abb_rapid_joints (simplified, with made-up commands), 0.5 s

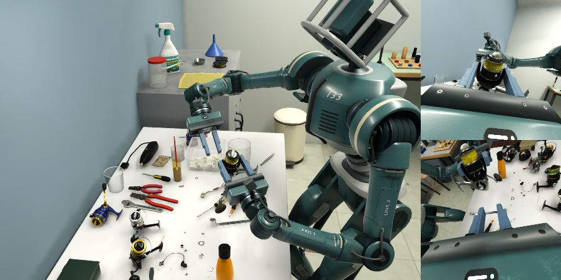R joints 68 44 -63 101 -66 66 -42, 451 -50 985, -8 79 -61, 100 4 -8, 26. L joints 10 21 -11 107 -54 59 -75, 427 70 1009, 15 -92 35, -99 -15 4, 56. Torso joints 353. Base. Camera 691 967 1609, -19 -85 -49, -97 23 -2
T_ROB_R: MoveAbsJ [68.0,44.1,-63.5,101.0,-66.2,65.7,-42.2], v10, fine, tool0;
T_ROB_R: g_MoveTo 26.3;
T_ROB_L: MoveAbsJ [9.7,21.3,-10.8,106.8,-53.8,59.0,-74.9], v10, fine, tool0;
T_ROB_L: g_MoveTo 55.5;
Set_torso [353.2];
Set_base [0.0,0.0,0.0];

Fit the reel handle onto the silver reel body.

T_ROB_R: MoveAbsJ [95.9,25.4,-74.7,95.3,-73.4,85.3,0.0], v300, fine, tool0;
T_ROB_L: MoveAbsJ [18.9,28.5,-15.4,104.1,-55.4,65.7,-67.0], v80, fine, tool0;
T_ROB_L: g_MoveTo 46.4;
Set_torso [354.6];
